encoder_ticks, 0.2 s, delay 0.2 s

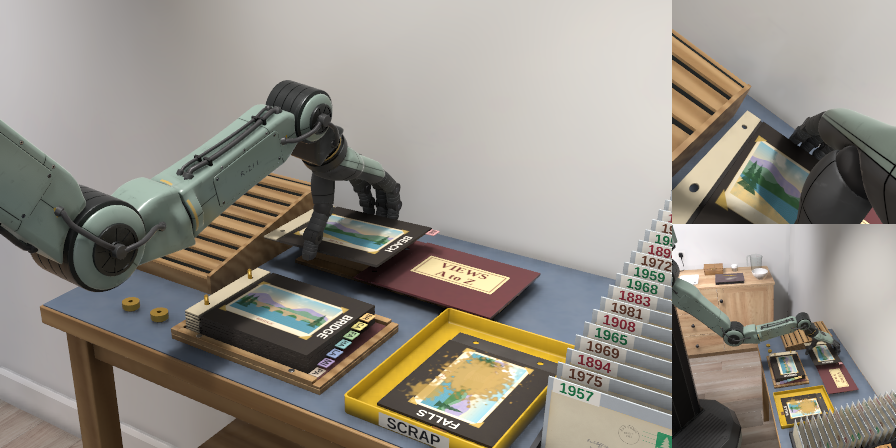R joints -40 34 72 4 -68 -6, 616 491 57, 1 3 -100, 70 71 3, 115, tips 20 -28 139, 27 137 142, 5 137 143, -16 138 138. Torso joints 625. Base. Camera 394 -822 666, 14 90 -41, 99 -17 -2
1596,2440,2862,2098,1278,1984,115,20,-28,139,27,137,142,5,137,143,-16,138,138,625,0,0,2048

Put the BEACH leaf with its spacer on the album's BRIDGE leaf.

1627,2300,3115,2118,1158,1966,115,18,-26,140,27,127,146,5,133,145,-16,136,139,625,0,0,2048
